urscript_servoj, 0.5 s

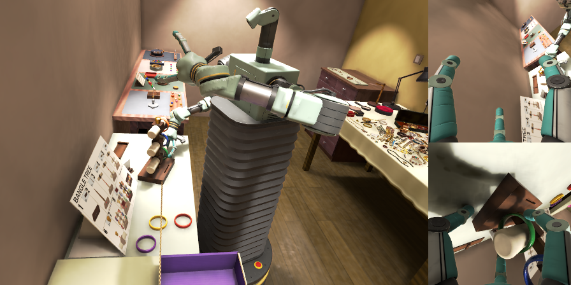R joints -25 40 1 111 77 -52 -45, 347 -299 55, 53 46 -71, 32 67 67, 94, tips 0 -58 147, 43 31 146, -44 30 147. L joints 120 61 -106 106 -9 55 154, 445 120 668, 1 -100 -7, -92 2 -40, 142, tips 0 82 147, 71 -41 147, -71 -41 147. Torso joints 479. Base. Camera 768 931 890, -45 -74 -49, -88 46 11
servoj([-0.4302, 0.6898, 0.0105, 1.9346, 1.3525, -0.9093, -0.7820]) # right
rq_move(87) # right
set_thumb([0.000, -0.058, 0.147]) # right
set_index([0.043, 0.031, 0.146]) # right
set_middle([-0.044, 0.030, 0.147]) # right
servoj([2.0966, 1.0680, -1.8564, 1.8438, -0.1633, 0.9578, 2.6865]) # left
rq_move(0) # left
set_thumb([0.000, 0.082, 0.147]) # left
set_index([0.071, -0.041, 0.147]) # left
set_middle([-0.071, -0.041, 0.147]) # left
set_torso([0.479])
set_base([0.000, 0.000, 0.0000])

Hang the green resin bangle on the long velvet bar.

rq_move(86) # right
set_index([0.046, 0.028, 0.147]) # right
set_middle([-0.047, 0.028, 0.147]) # right
set_base([0.000, 0.000, -0.0001])
